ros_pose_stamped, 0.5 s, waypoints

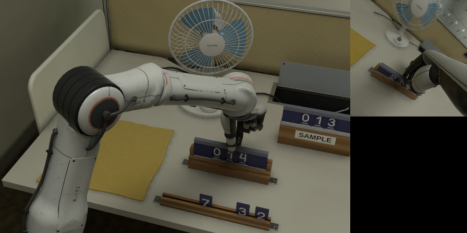R 672 -72 112, 0 -1 -100, 95 31 -1, 6, tips 21 51 177, 34 78 178, 9 77 178, -14 60 81, -31 59 74. Base. Camera -326 -580 1046, 65 46 -60, 57 -82 -1
pose: {position: {x: 0.6716, y: -0.0723, z: 0.1116}, orientation: {x: 0.589, y: 0.808, z: -0.004, w: 0.001}}
gripper: {position: 0.0056}
thumb: {thumb_x: 0.0211, thumb_y: 0.0508, thumb_z: 0.1770}
index: {index_x: 0.0336, index_y: 0.0779, index_z: 0.1781}
middle: {middle_x: 0.0092, middle_y: 0.0775, middle_z: 0.1777}
ring: {ring_x: -0.0141, ring_y: 0.0604, ring_z: 0.0814}
little: {little_x: -0.0307, little_y: 0.0587, little_z: 0.0737}
base: {forward: 0.0000, left: 0.0000, turn_left: 0.000}

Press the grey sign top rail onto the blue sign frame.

pose: {position: {x: 0.6710, y: -0.0721, z: 0.0941}, orientation: {x: 0.589, y: 0.808, z: -0.004, w: 0.000}}
gripper: {position: 0.0000}
thumb: {thumb_x: 0.0259, thumb_y: 0.0946, thumb_z: 0.1563}
index: {index_x: 0.0295, index_y: 0.0569, index_z: 0.1690}
middle: {middle_x: 0.0071, middle_y: 0.0545, middle_z: 0.1648}
ring: {ring_x: -0.0151, ring_y: 0.0616, ring_z: 0.0791}
little: {little_x: -0.0309, little_y: 0.0597, little_z: 0.0725}
